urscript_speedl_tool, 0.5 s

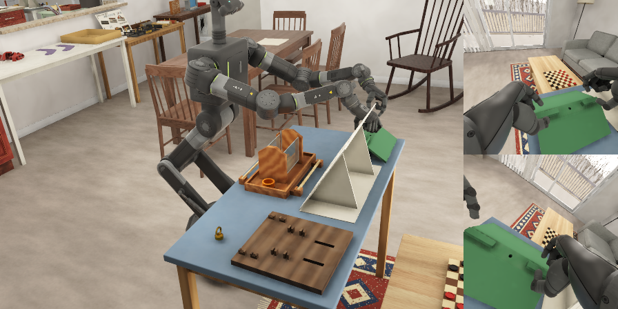R 506 759 1651, 5 99 9, 87 0 -49, 15, tips 17 25 107, 17 68 108, 7 43 74, -10 40 66, -21 39 59. L 582 736 1804, -32 77 -55, -87 -1 49, 14, tips 15 -26 124, 15 -67 125, 6 -43 74, -10 -40 66, -22 -39 60. Base. Camera 860, -3 44 90, 100 8 0

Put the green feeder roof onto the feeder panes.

speedl(in_tool([0.000, 0.000, 0.000, 0.00, 0.00, 0.00]), a=5) # right
rq_move(214) # right
set_thumb([0.000, 0.000, 0.000]) # right
set_index([0.000, 0.000, 0.000]) # right
set_middle([0.000, 0.000, 0.000]) # right
set_ring([0.000, 0.000, 0.000]) # right
set_little([0.000, 0.000, 0.000]) # right
speedl(in_tool([-0.013, -0.013, 0.010, 0.01, 0.01, 0.00]), a=5) # left
rq_move(215) # left
set_thumb([0.000, 0.000, 0.000]) # left
set_index([0.000, 0.000, 0.000]) # left
set_middle([0.000, 0.000, 0.000]) # left
set_ring([0.000, 0.000, 0.000]) # left
set_little([0.000, 0.000, 0.000]) # left
set_base([0.000, 0.000, 0.000])
